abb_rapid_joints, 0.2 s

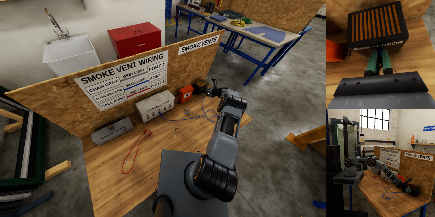R joints 21 75 52 72 46 71, 740 -130 55, 64 48 -60, 60 -80 1, 11. Torso joints 537. Base. Head 6 54. Camera 13 174 755, 58 6 -81, 10 -99 0
MoveAbsJ [21.4,75.5,52.0,71.8,45.5,70.5], vmax, fine, tool0;
g_MoveTo 11.3;
Set_torso [536.8];
Set_base [0.0,0.0,0.0];
Set_head [5.7,54.4];

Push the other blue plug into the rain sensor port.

MoveAbsJ [21.4,75.7,51.6,71.4,45.8,70.7], vmax, fine, tool0;
g_MoveTo 30.3;
Set_head [5.6,54.3];
